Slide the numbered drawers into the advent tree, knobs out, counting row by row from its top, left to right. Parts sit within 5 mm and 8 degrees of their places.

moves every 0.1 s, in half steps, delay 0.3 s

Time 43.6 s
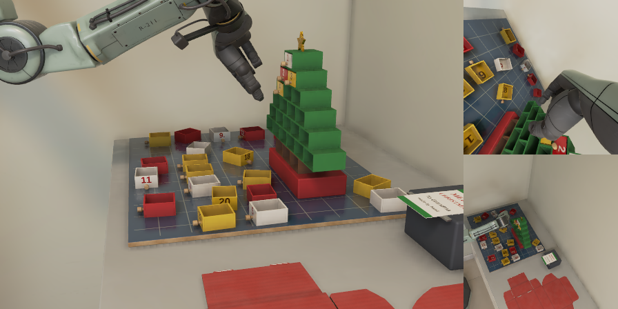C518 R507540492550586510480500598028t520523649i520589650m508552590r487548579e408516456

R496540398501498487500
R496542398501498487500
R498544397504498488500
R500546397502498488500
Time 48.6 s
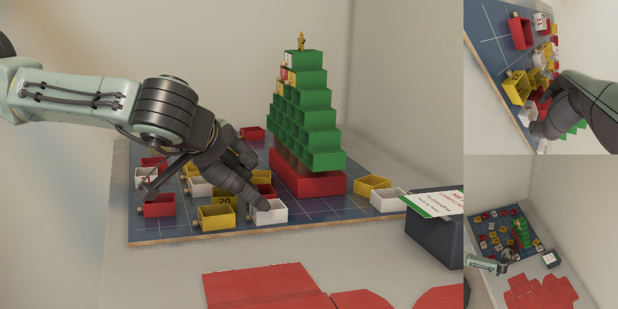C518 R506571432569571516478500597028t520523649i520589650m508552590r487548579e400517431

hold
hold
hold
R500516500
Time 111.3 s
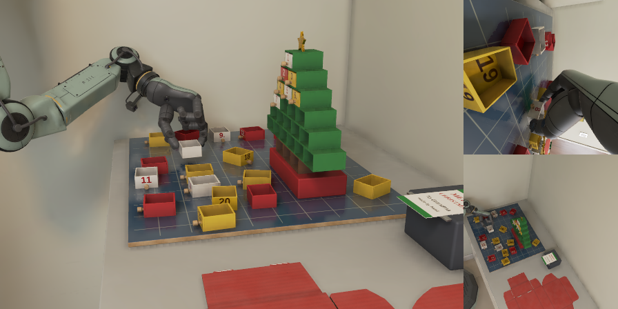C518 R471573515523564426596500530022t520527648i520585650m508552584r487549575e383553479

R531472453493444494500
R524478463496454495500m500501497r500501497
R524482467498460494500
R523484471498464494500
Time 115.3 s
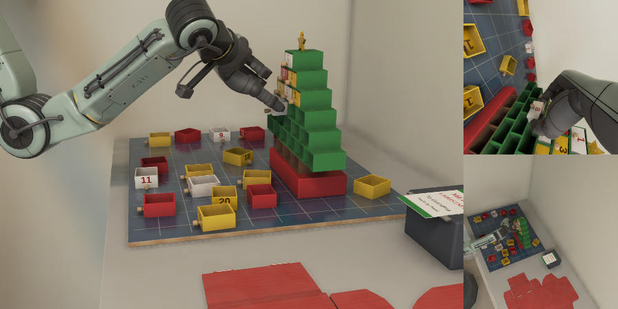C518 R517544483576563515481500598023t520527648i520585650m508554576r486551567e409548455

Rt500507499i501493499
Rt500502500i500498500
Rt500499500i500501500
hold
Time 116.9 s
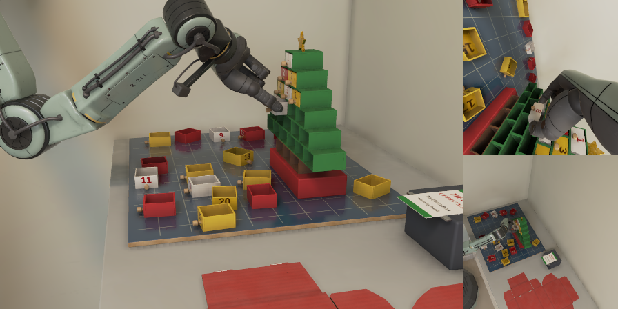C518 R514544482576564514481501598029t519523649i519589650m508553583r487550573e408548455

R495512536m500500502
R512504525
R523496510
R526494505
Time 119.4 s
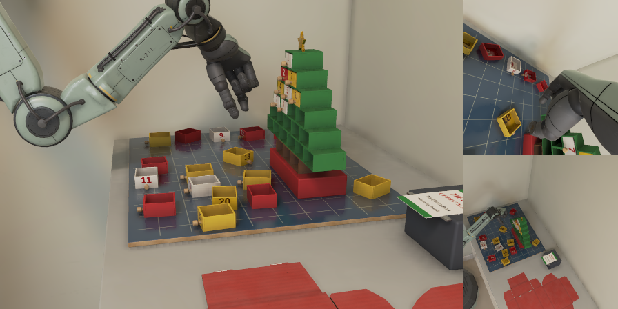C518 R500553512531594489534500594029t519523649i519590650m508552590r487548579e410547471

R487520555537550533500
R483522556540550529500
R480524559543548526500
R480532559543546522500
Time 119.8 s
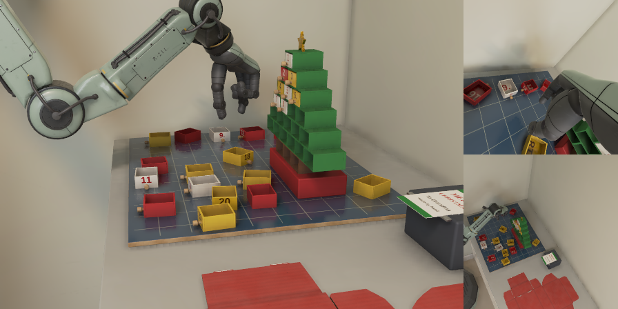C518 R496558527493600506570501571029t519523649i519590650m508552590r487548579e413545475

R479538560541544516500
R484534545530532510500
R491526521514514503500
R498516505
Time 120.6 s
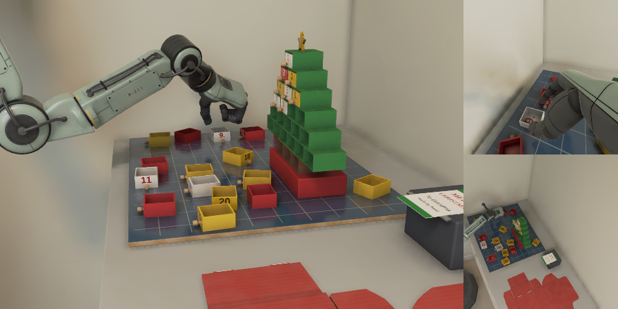C518 R490569548484582555596500527029t519523649i519590650m508552590r487548579e396551472

R500516500
R499530498502502499500
R499534498
R500528500500500500500
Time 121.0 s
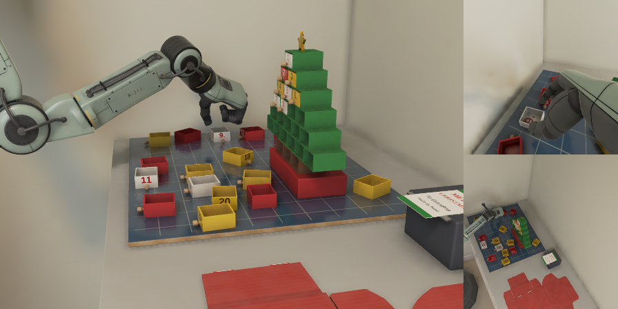C518 R490569548484582555596500527029t519523649i519590650m508552590r487548579e396552472

R500520500
R500512500
R500506500
hold
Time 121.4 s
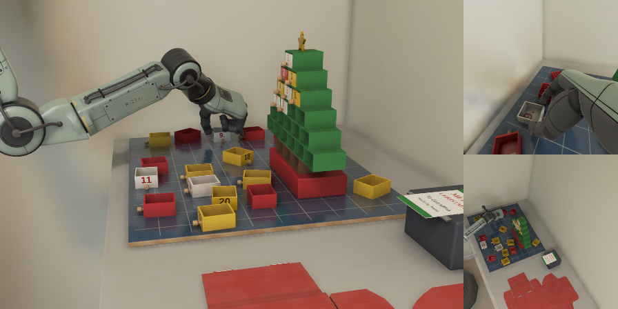C518 R490576548485582555596500527029t519523649i519590650m508552590r487548579e394552471

hold
R500502500t500502500i500499500
R500504500t500505500i500495500
hold
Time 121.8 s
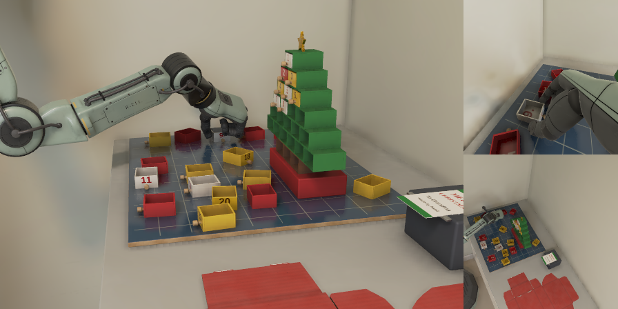C518 R490577548485582555596500527029t519523649i519590650m508552590r487548579e394552471

Rt500505500
Rt500501500i500499500
Rt500504499i501495499m500500498r500500499
Rt500508498i501491498m500499496r500500496
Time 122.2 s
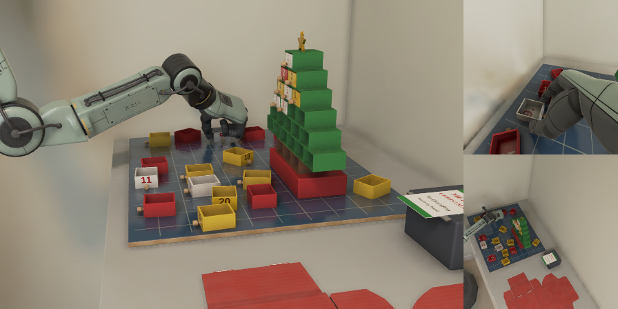C518 R490578548485582555596500527024t520526649i519587650m508552590r487548579e394552471

R500494500t500510498i501490498
R500474500t501510498m500500496r500500496
R500454496500504500500i501491499m500500496r500500497
R504450473503514501500m500500496r500500497
R506454444504528500500m500500496r500501497
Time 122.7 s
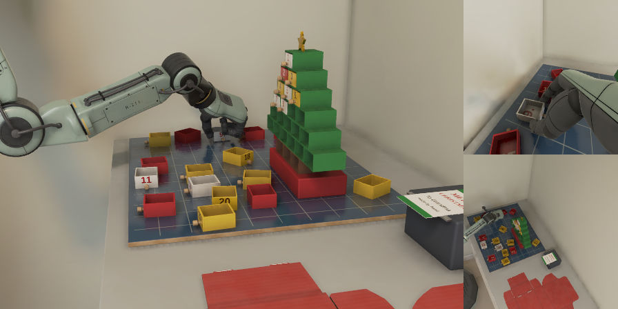C518 R490577548485582555596500527022t519527648i520585649m508551586r487548576e394552471

R508460417506546500500
R510464399507558502500m500500496r500501497
R509468398506564500500
R509472404507566497500i501490498m500501497r500501497
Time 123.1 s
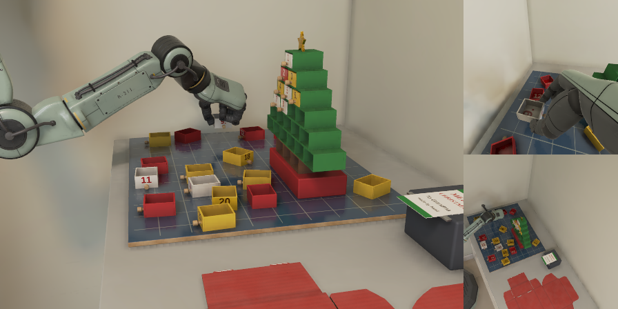C518 R491566540494581559599500511022t520528648i520586650m508552581r487549572e392553469

R508476411507566497500
R508478413507566497500
R508480413505566496500m500501499r500502499
R509480415504566494500
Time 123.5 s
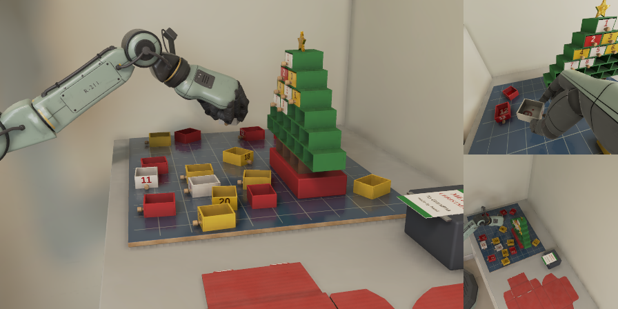C518 R494559518524576560593500463022t520528648i520586650m508552577r487550569e380555464

R511478414504566494500
R514476411502566493500
R517476407502566493500
R523476405502564493500
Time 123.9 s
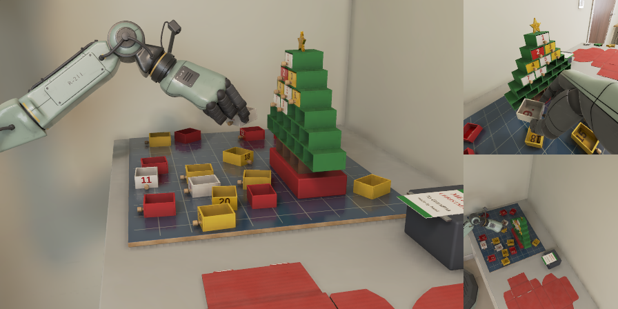C518 R498554498553572544564501423023t520528648i520585650m508554576r487552568e376555463

R527478416500552494500
R530482434499538496500
R526490464499522498500
R522496489
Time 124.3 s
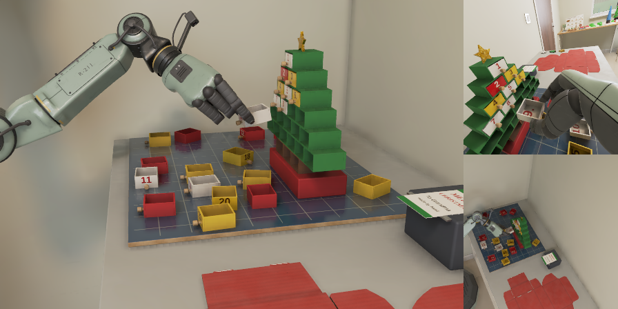C518 R502549478570569519526501403023t520528648i520585650m508554576r487552567e382555466

hold
hold
R501500502
hold
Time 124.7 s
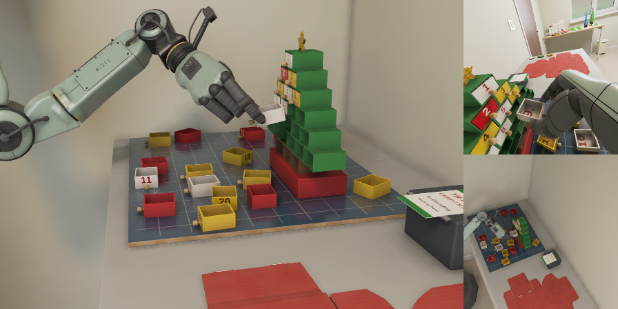C518 R508546469574567506508500400023t520528648i520585650m508554576r487552567e390553468

hold
hold
R509498501498502501500
R519498503
R517498504
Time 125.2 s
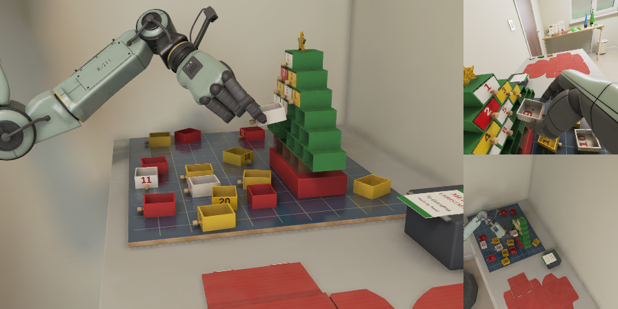C518 R508546469574567506508500400023t520528648i520585650m508554576r487552567e391553468

R510500503
R503506503501500502500
R500510506
R507504506500498504500
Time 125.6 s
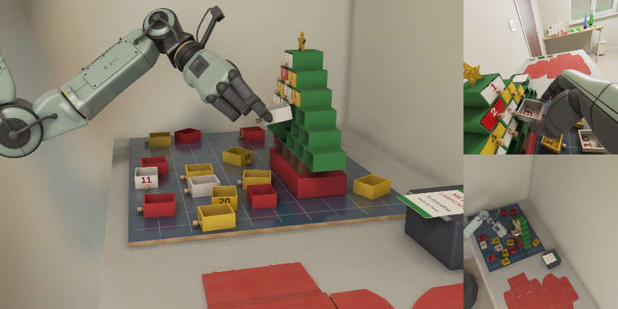C518 R511546470574567505507499400023t520528648i520585650m508554576r487552567e394552470

R513496501498496507500
R523488497498492516500
R529484497499488524500
R536484499498488522500
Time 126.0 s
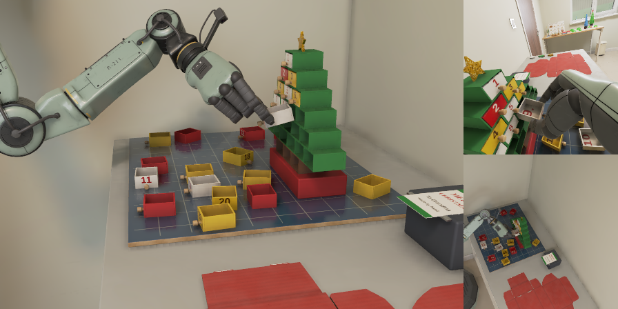C518 R512547471572569505508499400023t520528648i520585650m508554576r487552567e395552470

R537490500497488519500
R524494501
R506496500499498503500
hold
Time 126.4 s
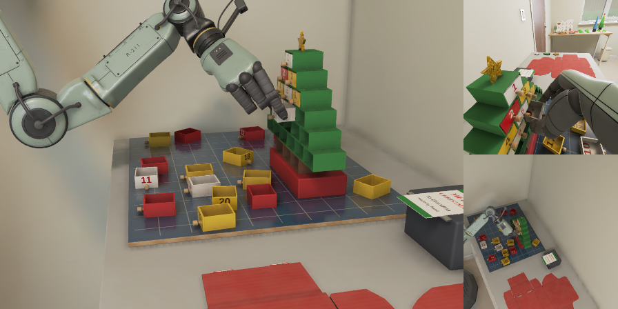C518 R519545470560580509516499401023t520528648i520585650m508554576r487552567e405549472

hold
Rt500506499i501493499
Rt500502500i500498500
Rt500499500i500501500
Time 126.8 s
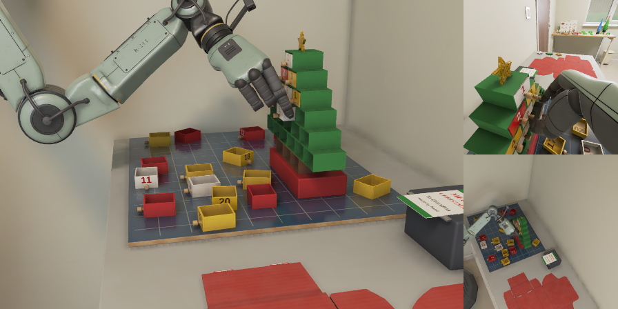C518 R520544470557581510518499402023t520528648i520585650m508554576r487552567e409547473

R500500500
Rt500499500i500501500
Ri500501500
Rt500498500i500502500
hold
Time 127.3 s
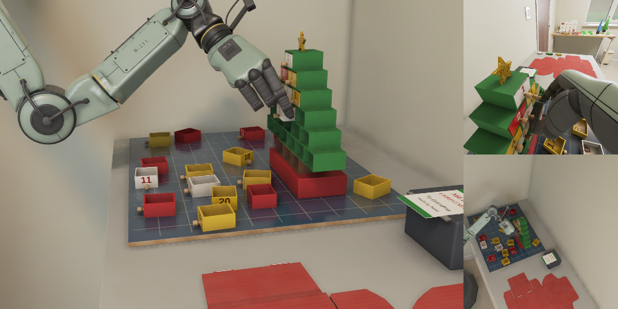C518 R520544470557581510518499402025t520526648i519587650m508554576r487552567e409547473

Rm500500501r500500501
Rt500499500m500499506r500498505
R497500499t500499500m500500507r500499506
R481500497m500500507r500499506
R466502490m500500507r500499506
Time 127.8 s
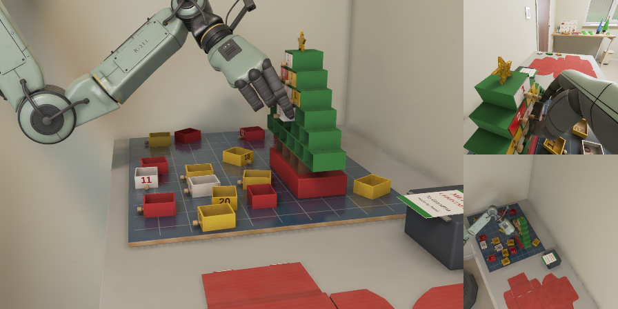C518 R520544470557581510518499402028t519524648i519589650m508554577r487552568e409547473

R465508477503500501500m500499506r500498505
R475512465r500498505
R493512460501498502500
R507510463m499500501
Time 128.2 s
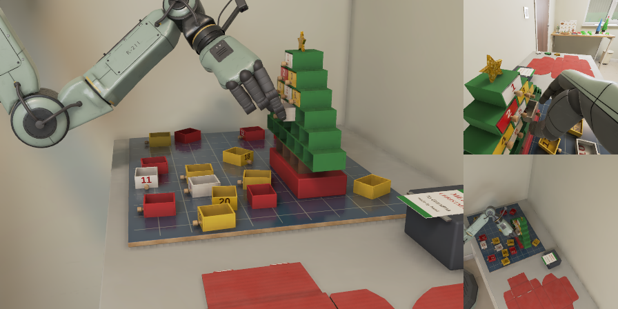C518 R516545469557581510518499402029t519523648i519589650m508553586r487550576e406548472

R520504479
R526500496
R521498505
R515498505
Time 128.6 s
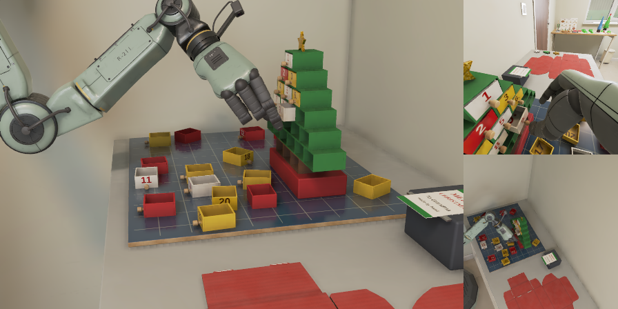C518 R514547461556582512519501402028t519523648i519589650m508552589r487548580e403550468

R510498503
R507500502
hold
hold
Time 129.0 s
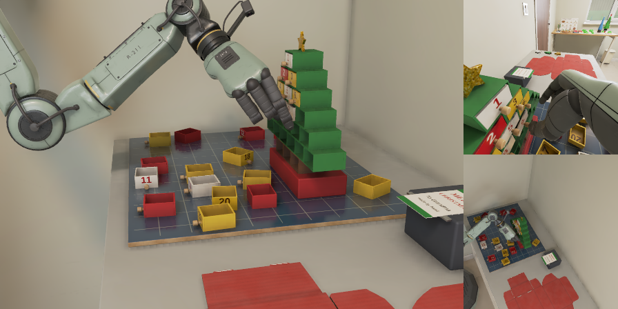C518 R519547461556582511519500402028t519523648i520589650m508552589r487548580e406549468

R500500500
hold
R497500499
R481500497
R461502494
R438514495499498503500
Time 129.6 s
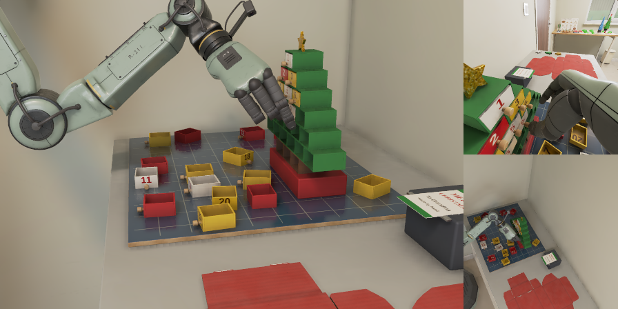C518 R520547461556582511519500402028t519523648i520589650m508552589r487548580e407548469

R419528497500496504500
R412538500500496504500
R411544503498496505500
R411548503498494507500
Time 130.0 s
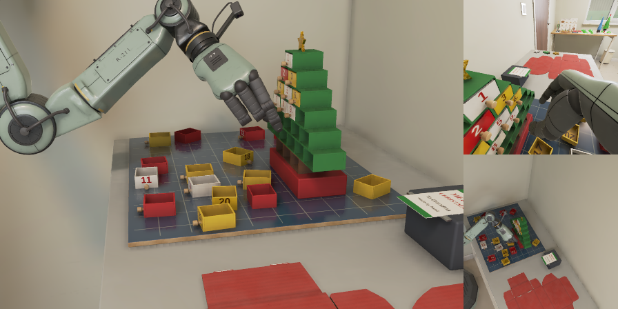C518 R512548460556582511520500402028t519523648i520589650m508552589r487548580e400551467

R413548502498494507500
R423548502498496507500
R441546502498496505500
R467536502
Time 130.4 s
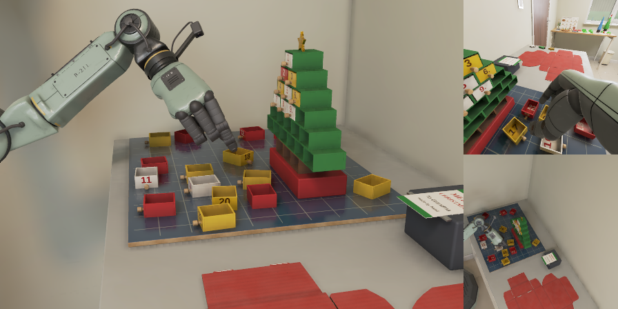C518 R491558461552585513524500403028t519523648i520589650m508552589r487548580e379555463

R489524500501500502500
R500512500
R500504500
hold
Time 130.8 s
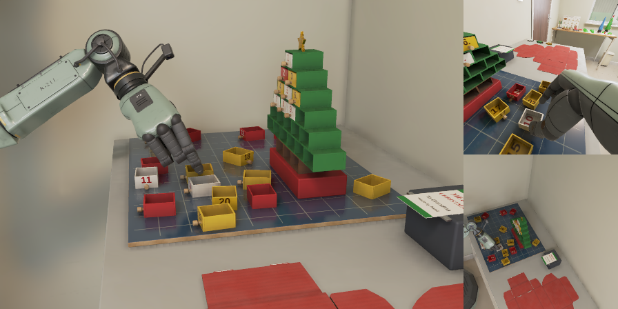C518 R478567461549586513526499404028t519523648i520589650m508552589r487548580e364555458

R500500500
hold
R504500500 B499500500
R507500502 B497500500
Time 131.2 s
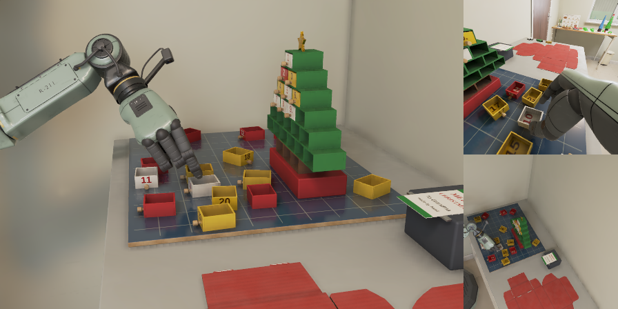C518 R478569461548586513526500403028t519523648i520589650m508552589r487548580e363555458

R512500502 B494500500
R514500503 B492500500
R519498505 B490500500
R524498506 B488500500
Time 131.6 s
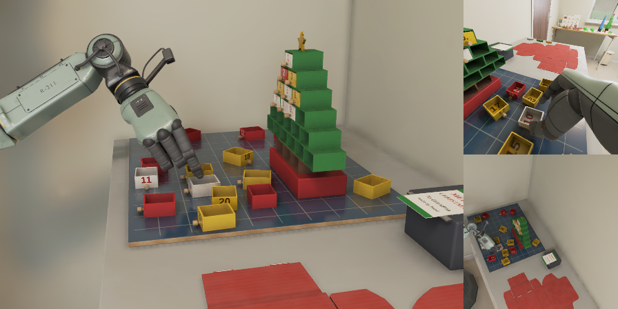C518 R478569461548587513526500403028t519523648i520589650m508552589r487548580e363555458

R524500506 B486500500
R526500505 B486500500
R528500506 B486500500
R529500508 B485500500
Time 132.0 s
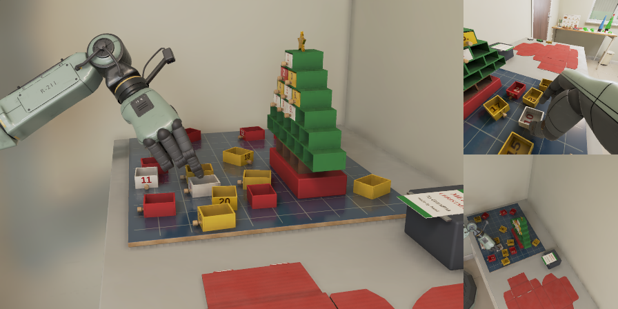C518 R478569461548587513526500403028t519523648i520589650m508552589r487548580e364556459

R529500508 B485500500
R526498505 B486500500
R524498506 B487500500
R522500506 B488500500
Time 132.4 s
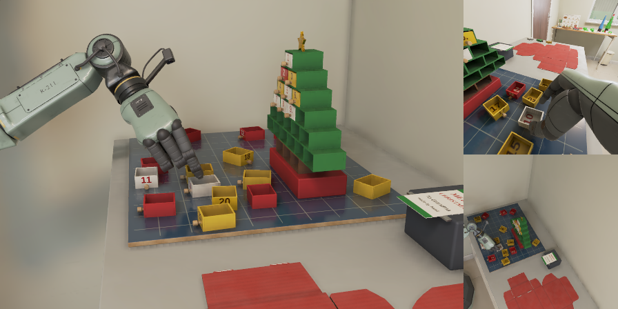C518 R478569461548587513526500403028t519523648i520589650m508552589r487548580e363555459

R519500505 B490500500
R516500502 B492500500
R512500502 B494500500
R507500502 B496500500
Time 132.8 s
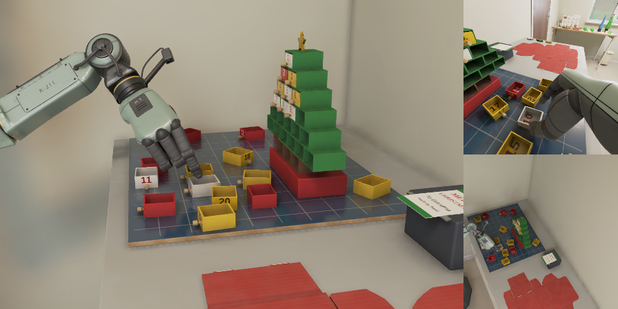C518 R478569461548587513526500403028t519523648i520589650m508552589r487548580e363555459

hold
R501500502
hold
hold
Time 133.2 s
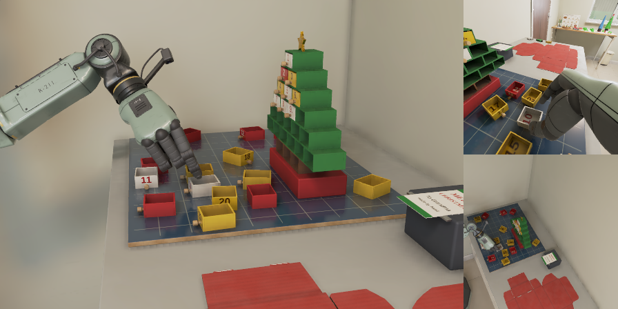C518 R478569461548587513526500403028t519523648i520589650m508552589r487548580e362555459

hold
R498516501
R499530503
R501534502
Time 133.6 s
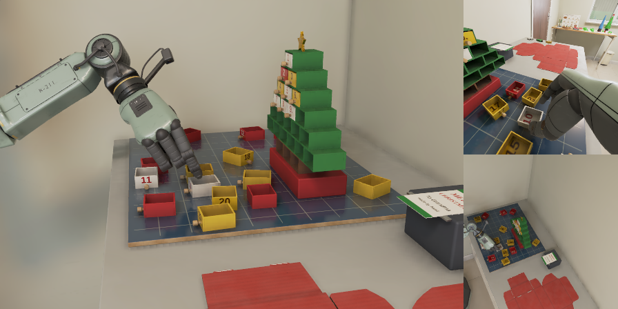C518 R478569461548587513526500403028t519523648i520589650m508552589r487548580e362555459

R500528500
R499520498
R499512498
R500506500
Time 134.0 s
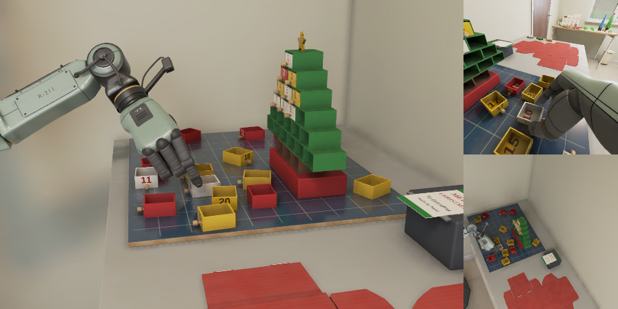C518 R478574462548587513526500403028t519523648i520589650m508552589r487548580e361555459

hold
hold
hold
R500502500t500503500i500496500
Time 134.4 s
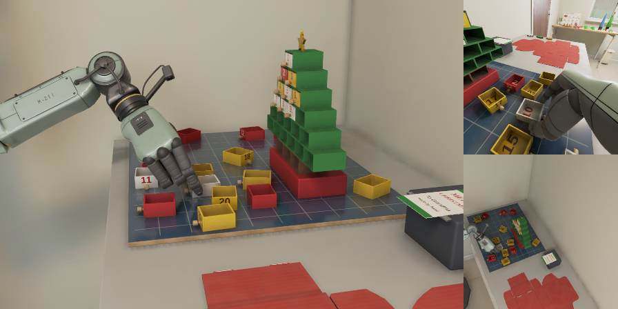C518 R478577461548586513526500403028t519523648i520589650m508552589r487548580e360555458

Rt500504500i500495500
Rt500504500i500495500
Rt500499500i500495500
Rt500502500i500496499
Rt500506499i500493499m500500497r500500497
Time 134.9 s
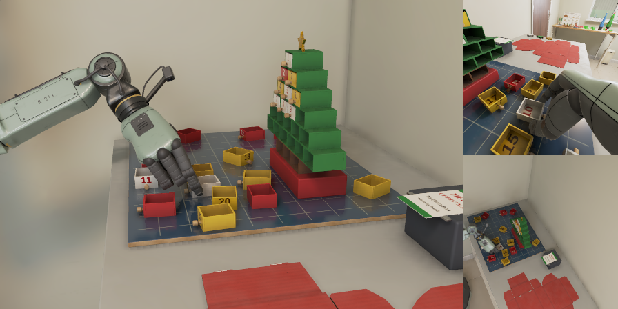C518 R478578462548587513526500403024t520526649i520587650m508552589r487548580e360555458

Rt501512498i501491498m501500496r500500496
R500496500t501511498
R500478500t501512498i502490498m500500496r500500496
R502458499500498500500i501490498m500500496
R517444495500498496500m500500496r500500497
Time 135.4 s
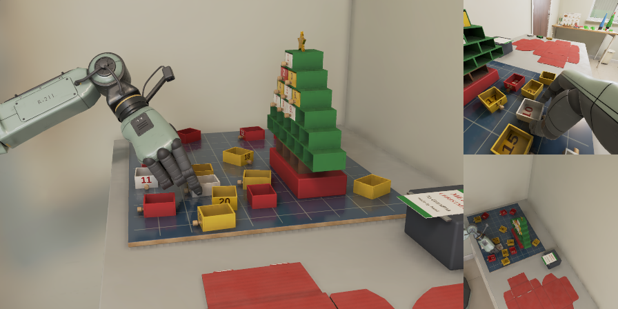C518 R478578462548587513526500403024t519525649i520584650m508552588r487548578e360555458

R534434489503498492500t501510498m500500496r500501497
R555434482504498488500
R571436478504498483500m500500496r500501497
R577440478504498483500
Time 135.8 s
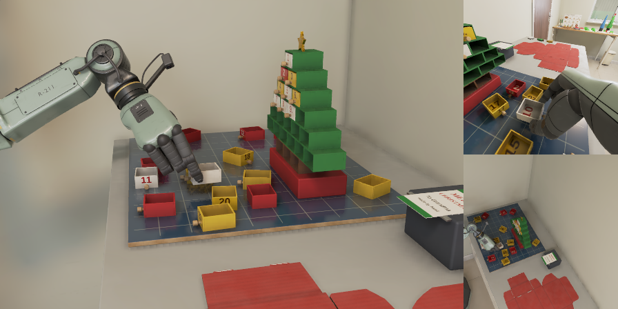C518 R478571461549586513527500404022t520527648i520584650m508552582r487548574e362555459

R579442477504498483500m500501497r500501497
R577452482505498485500
R568462488504498488500
R550478495501498491500m500501499r500501499
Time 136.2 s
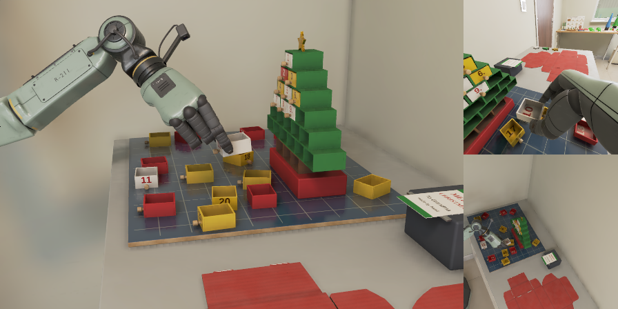C518 R494555457558580517529500404022t520527648i520584650m508552578r487550570e374553460

R530494501
R512500504
hold
hold
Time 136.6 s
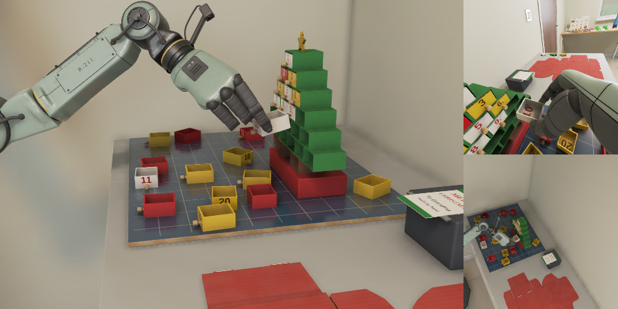C518 R509546454564574521530500405023t520527648i520584650m508553576r487551568e386549460

hold
R510498503
R519496505502502499500
R517496504
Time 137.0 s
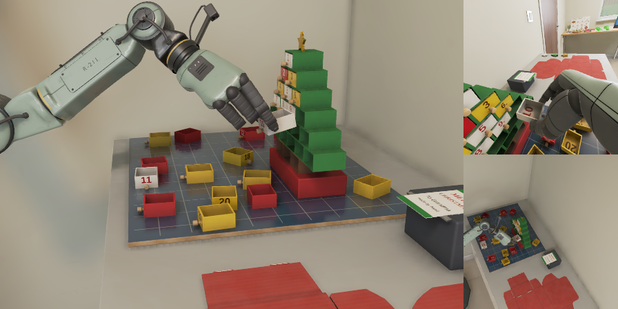C518 R511546455565574520530500405023t520527648i520584650m508554575r487551568e387549461

R509500501
R505506496498500501500
R506510493
R509504496499500503500
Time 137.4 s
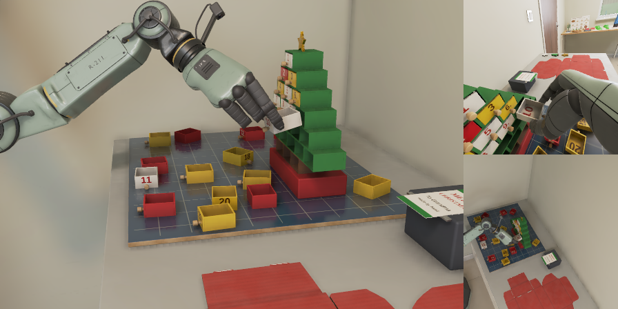C518 R514546456565573520530500404023t520527648i520584650m508554575r487551568e390548461

R512496504498502507500
R520488512496508517500
R527484515494514524500
R534486516494514524500
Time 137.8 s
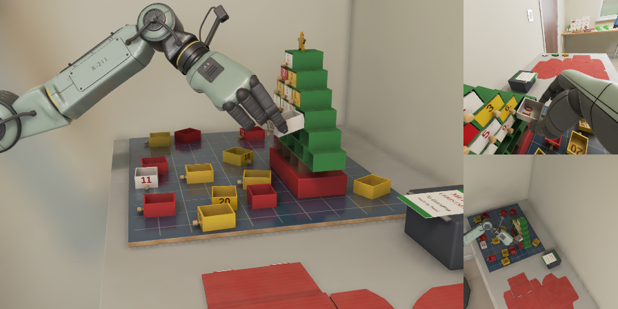C518 R515547455564574520530500404023t520526648i520584650m508554575r487551568e391547461

R534490515495512519500
R520494507
hold
R500498500
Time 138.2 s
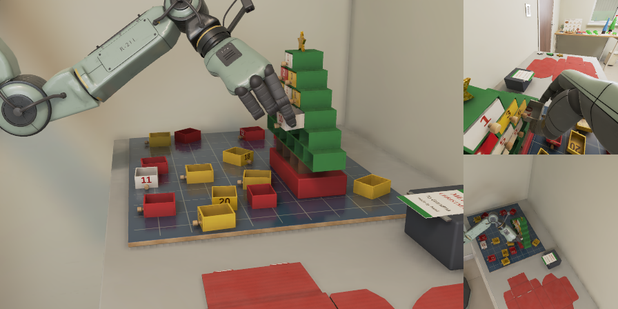C518 R519545457556582513523500403023t520526648i520584650m508554575r487551568e405539466

hold
Rt500508499i501493499
Rt500503500i500498500
Rt500499500i500501500
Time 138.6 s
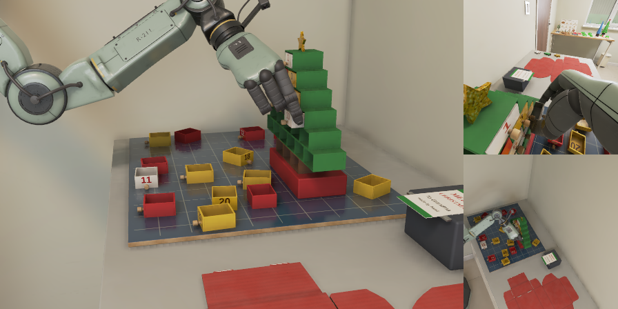C518 R523544458551586509519500402023t520526648i520584650m508554575r487551568e409536467

hold
Rt500499500
Rt500499500i500501500
Rt500497500i500503500
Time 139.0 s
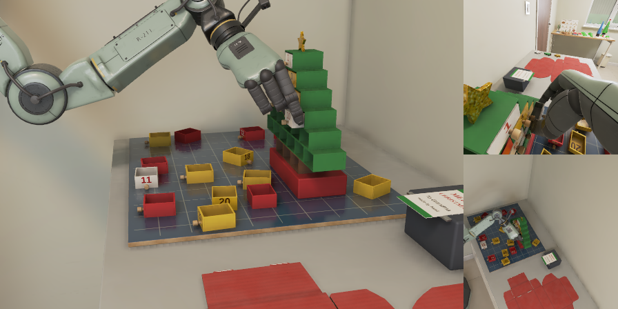C518 R523544458551586509519500402025t519526649i519585650m508554575r487551568e409536467

hold
Rt500498500m500499502r500499502
Rt501500500i500501500m500499507r500498506
R497500499t500501500m500500508r500499506
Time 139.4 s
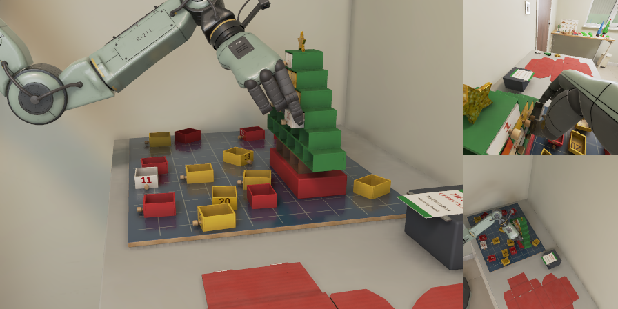C518 R523544458551586510519500402028t519524648i519587650m508554575r487551568e409536467

R481500497501500502500m500500507r500499507
R466502490m500500507r500499506
R465508477501500502500m500499506r500499505
R474514467r500499503
